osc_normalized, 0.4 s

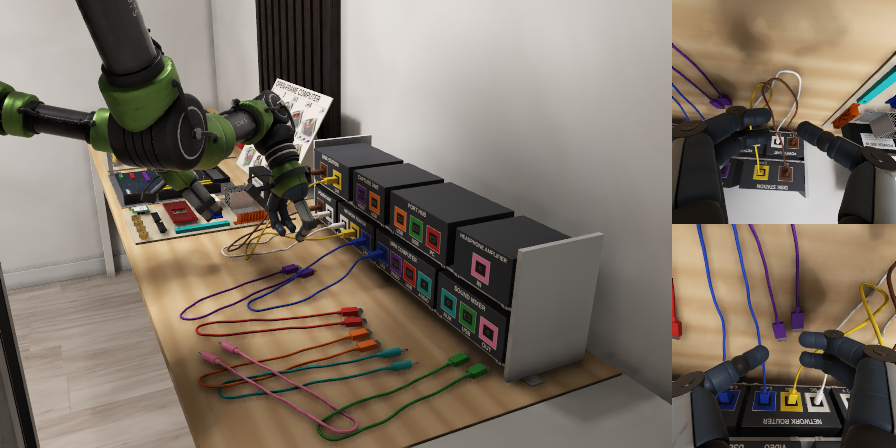R 435 82 863, 7 3 -100, -19 98 2, 29, tips 0 -24 130, 12 23 131, -12 22 131. L 319 240 881, 57 0 -82, 0 100 0, 25, tips 0 21 129, 12 -21 131, -12 -20 130. Base. Camera 56 -936 1305, 39 85 -36, 91 -42 0

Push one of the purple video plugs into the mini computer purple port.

[0.000, 0.008, -0.289, -0.016, 0.013, -0.026, 0.54, 0.000, 0.000, 0.000, 0.000, 0.000, 0.000, 0.000, 0.000, 0.000, 0.001, 0.002, -0.001, 0.000, 0.000, 0.000, 0.61, 0.000, 0.000, 0.000, 0.000, 0.000, 0.000, 0.000, 0.000, 0.000, 0.000, 0.000, 0.000]
